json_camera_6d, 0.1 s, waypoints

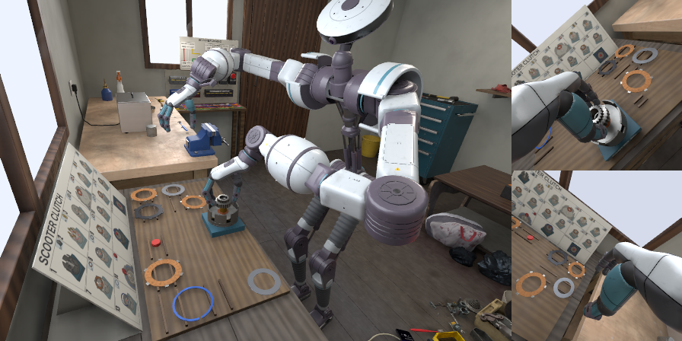R -317 -187 1154, -7 90 43, -85 17 -51, 86, tips 22 5 153, 30 111 155, 6 112 154. L -115 99 977, -8 90 43, 98 -1 21, 51, tips 22 -22 153, 31 -93 155, 6 -93 154. Base. Camera 647, 8 -90 -44
{"right": {"position": [-0.317, -0.187, 1.154], "rotation": [0.529, 0.400, -0.748, -0.845, 0.172, -0.506], "gripper": 0.086, "thumb": [0.022, 0.005, 0.153], "index": [0.030, 0.111, 0.155], "middle": [0.006, 0.112, 0.154]}, "left": {"position": [-0.115, 0.099, 0.977], "rotation": [-0.198, -0.436, 0.878, 0.977, -0.015, 0.213], "gripper": 0.051, "thumb": [0.022, -0.022, 0.153], "index": [0.031, -0.093, 0.155], "middle": [0.006, -0.093, 0.154]}, "base": [0.000, 0.000, 0.000]}

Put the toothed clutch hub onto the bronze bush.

{"right": {"position": [-0.317, -0.186, 1.154], "rotation": [0.526, 0.402, -0.749, -0.847, 0.171, -0.503], "gripper": 0.085, "thumb": [0.022, 0.005, 0.153], "index": [0.030, 0.111, 0.155], "middle": [0.006, 0.112, 0.154]}, "left": {"position": [-0.114, 0.102, 0.978], "rotation": [-0.196, -0.438, 0.877, 0.977, -0.011, 0.213], "gripper": 0.036, "thumb": [0.024, -0.045, 0.149], "index": [0.030, -0.079, 0.152], "middle": [0.006, -0.085, 0.153]}, "base": [0.000, 0.000, 0.000]}
